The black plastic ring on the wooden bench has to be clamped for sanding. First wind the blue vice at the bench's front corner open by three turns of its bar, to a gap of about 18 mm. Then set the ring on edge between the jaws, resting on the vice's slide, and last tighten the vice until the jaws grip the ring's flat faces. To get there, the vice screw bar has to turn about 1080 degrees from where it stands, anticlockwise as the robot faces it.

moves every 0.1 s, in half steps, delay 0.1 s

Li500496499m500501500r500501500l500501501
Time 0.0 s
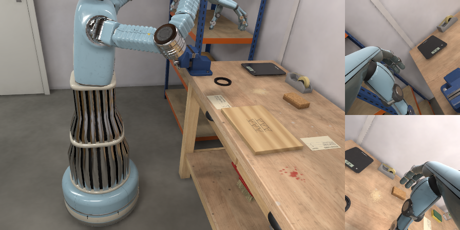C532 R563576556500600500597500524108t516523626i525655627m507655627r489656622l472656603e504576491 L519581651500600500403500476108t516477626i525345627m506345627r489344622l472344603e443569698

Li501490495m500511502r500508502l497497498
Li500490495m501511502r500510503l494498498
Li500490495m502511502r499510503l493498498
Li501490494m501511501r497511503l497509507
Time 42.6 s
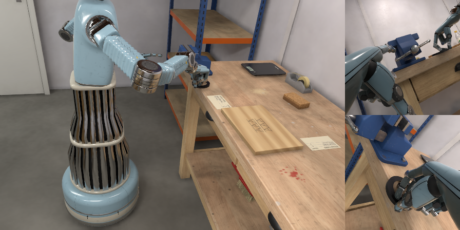C532 R541653573502600502557497582005t516576626i525598627m507597627r490565558l478563551e486603474 L476667638558573465423564505092t516477626i529300592m506437569r491442562l479443557e355627665

hold
hold
R500500500t500502500i500499500m500498500
R500498500t500501500i500500501m500499500
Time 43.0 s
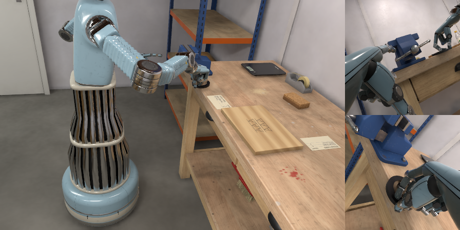C532 R541653573502600502557497582005t516576627i525598627m507596627r490565558l478563551e486603474 L476667638558573465423564505092t516477626i529300592m506437569r491442562l479443557e355627665

Rt500498500i500502500m500502500
Rt500495500i500504500m500505500
Rt500493501i500512499m500514500r500500502l500500502
R500498500t500486500i500516500m500518500r500496505l500501504
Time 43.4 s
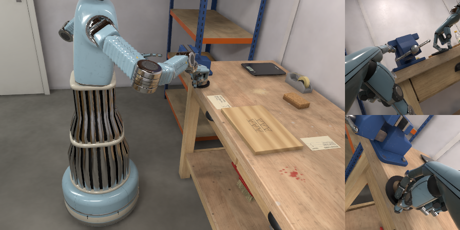C532 R541653573502600502557497582012t516572627i526601627m507600627r490565558l478563551e486603474 L476667638558573465423563505092t516477626i529300592m506437569r491442562l479443557e355627665

R500492500t500491500r500500506l501499505
R500484500i500507500r500500505l502498508
R498474499t501502498i500502500r500500503l502498505
R498466499t501500498r499501504l501499504
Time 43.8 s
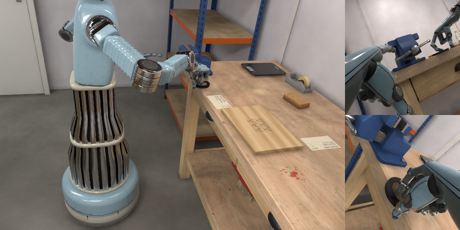C532 R541651573502600502557497582038t515561629i526616627m507616627r491563565l479561559e486601473 L476667638558573465423563505092t516477626i529300592m506437569r491442562l479443557e355627665

R499466502t501500498r499501504l501500502
R499472502r500501504l501500502
R500484500t500499500l501500502
Rr500500502
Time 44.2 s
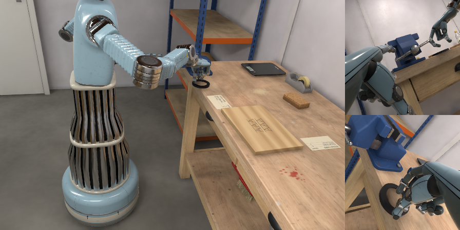C532 R541644573502600502557497582037t517563627i526616627m507616627r490564569l479560562e486598473 L476667638558573465423564505092t516477626i529300592m506437569r491442562l479443557e355627665

Rr500499502
hold
hold
R499500497507498498500
R498500493514496492500
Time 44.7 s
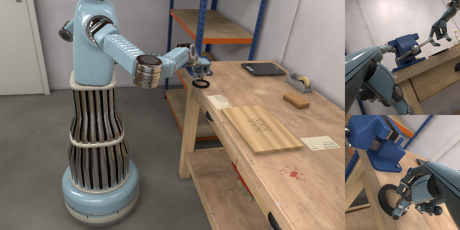C532 R541644573503600505556494583038t516561627i526616627m507616627r491563571l480560563e486598472 L476667638558573465423563505092t516477626i529300592m506437569r491442562l479443557e355627665

R497500486525496486500
R494500483533494480500
R493500485532494482500
R494502487527494485500
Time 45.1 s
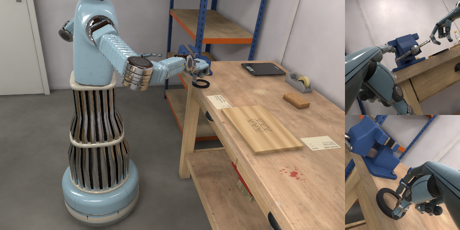C532 R541644571514596525551471581039t516561627i526616627m507616627r491563571l480560563e477597466 L476666638558573465423564506092t516477626i529300592m506437569r491442562l479443557e355627666

R497502490525494486500
R499500485527496485500
R500500478536496479500
R490506481541492477500
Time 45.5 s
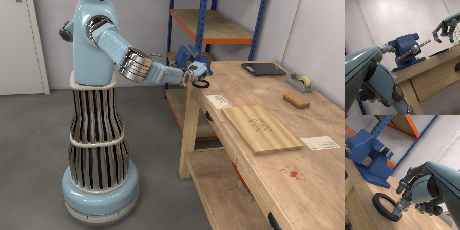C532 R541643568525585546542447574039t516561627i526616627m507616627r491563571l480560563e477590466 L476667638558573465423564505092t516477626i529300592m506437569r491442562l479443557e355627665

R489512483541494477500
R487516489540500474500
R484524496540510472500
R483530500540516474500
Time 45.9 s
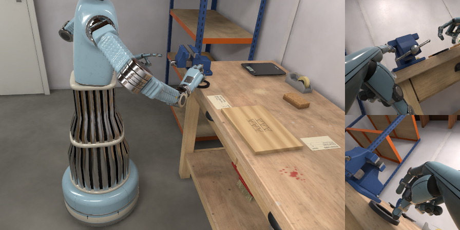C532 R539645566541561568529421554039t516561627i526616627m507616627r491563571l480560563e476605467 L476666638558573465423563505092t516477626i529300592m506437569r491442562l479443557e355627666

R483532500538518474500
R482532502538520472500
R483534504538522474500e484608554
R483532504538520474500
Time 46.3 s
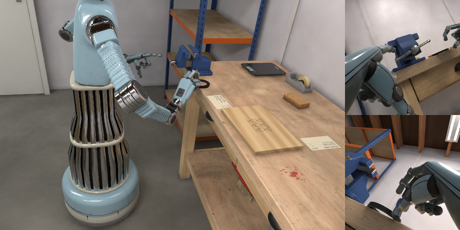C532 R536651566561529574516404525039t516561627i526616627m507616627r491563571l480560563e472628476 L476667638558574465423563506092t516477626i529300592m506437569r491442562l479443557e355627666

R485532505535518475500
R487528506529516479500
R492518505522512487500
R497510503514508492500
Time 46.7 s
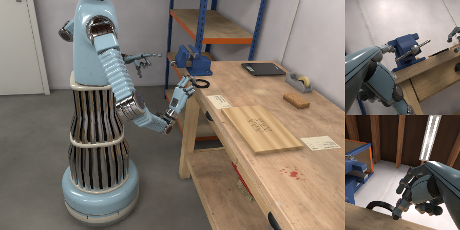C532 R534655567571503570502400502039t516561627i526616627m507616627r491563571l480560563e470644490 L476667638558574465423563505092t516477626i529300592m506437569r491442562l479443557e355627666

hold
R499502502
hold
hold
R505500504t500505499i500495500m500495500
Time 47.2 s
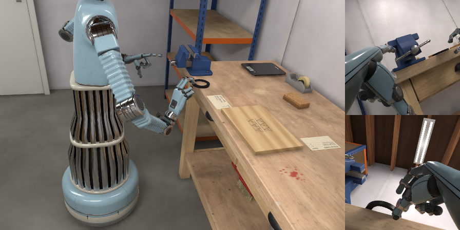C532 R533656567572500569500400500039t516561627i526616627m507616627r491563571l480560563e469646492 L476667638558573465423563505092t516477626i529300592m506437569r491442562l479443557e355627665

R509500510
R515498516t500505499i500495500m500495500
R520498520t500505502i500495500m500495500
R519500518t500505500i500495500m500495500
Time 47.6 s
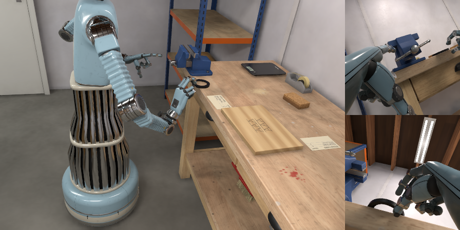C532 R537655570572500569500400500026t517568627i526610627m507610627r491563571l480560563e471647495 L476667638558573465423564505092t516477626i529300592m506437569r491442562l479443557e355627665

R513500511t500506499i500495500m500495500
R506500507i500495500m500495500
Ri500495500m500495500
Ri500495500m500495500
